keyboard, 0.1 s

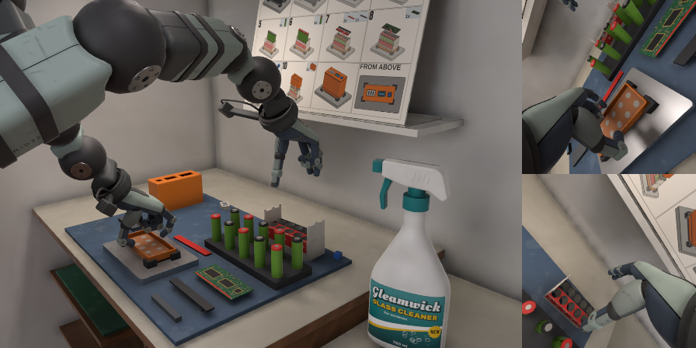R 56 228 766, 0 100 0, 73 0 68, 81, tips 13 -10 103, 20 89 104, 5 90 105, -9 33 63. L -213 341 739, -8 99 9, -78 -1 -63, 31, tips 12 -9 91, 13 -70 92, 5 -37 62, -8 -34 55. Base. Camera 378, -1 28 96, 100 2 0

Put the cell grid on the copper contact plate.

R> ring 0 0 -2
